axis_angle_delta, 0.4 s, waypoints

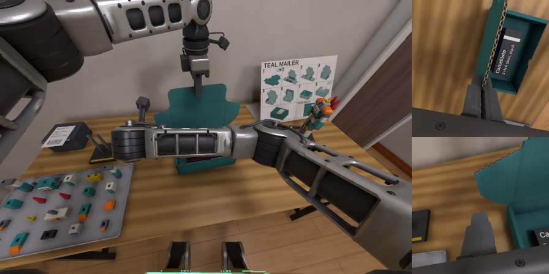R 440 180 925, 75 17 -64, 22 -97 0, 0. L 538 27 1020, 1 1 -100, -97 -23 -1, 2. Base. Head 0 48. Camera 118 0 1262, 67 0 -74, 0 -100 0

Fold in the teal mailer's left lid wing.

right position: 5.4 2.4 0.0; rotation: 0.59 -0.78 0.20 0.3
left position: 0.0 0.0 -0.4; rotation: -0.13 0.97 -0.22 0.1; gripper: 0.0
base: 0.0 0.0 0.0
